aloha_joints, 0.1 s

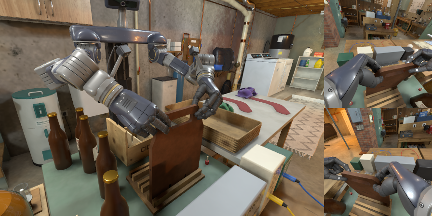R joints 29 81 -67 39 108 -58 6, 721 -152 269, -7 70 -71, 99 11 0, 7, tips 15 33 124, 24 55 126, 6 55 125, -10 40 59, -21 41 53. L joints 15 72 -57 61 59 -52 56, 705 -17 269, 8 -70 -71, -99 -11 0, 7, tips 15 -34 124, 24 -56 125, 6 -56 125, -10 -41 58, -21 -40 53. Torso joints 590. Base. Camera 1034 -359 463, -78 51 -36, 53 85 3
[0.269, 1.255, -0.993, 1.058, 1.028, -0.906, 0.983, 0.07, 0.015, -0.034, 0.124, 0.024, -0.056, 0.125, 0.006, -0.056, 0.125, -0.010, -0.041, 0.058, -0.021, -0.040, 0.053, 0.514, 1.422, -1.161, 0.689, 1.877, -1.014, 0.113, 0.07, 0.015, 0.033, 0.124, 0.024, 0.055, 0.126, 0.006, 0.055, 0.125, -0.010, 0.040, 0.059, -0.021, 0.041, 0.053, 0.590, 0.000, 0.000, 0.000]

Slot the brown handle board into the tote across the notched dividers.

[0.270, 1.255, -0.992, 1.057, 1.029, -0.906, 0.983, 0.00, 0.016, -0.053, 0.117, 0.022, -0.047, 0.122, 0.005, -0.046, 0.120, -0.010, -0.041, 0.056, -0.021, -0.041, 0.052, 0.512, 1.422, -1.162, 0.691, 1.876, -1.013, 0.115, 0.00, 0.017, 0.051, 0.118, 0.021, 0.043, 0.121, 0.005, 0.048, 0.122, -0.010, 0.041, 0.057, -0.021, 0.042, 0.051, 0.590, 0.000, 0.000, 0.000]
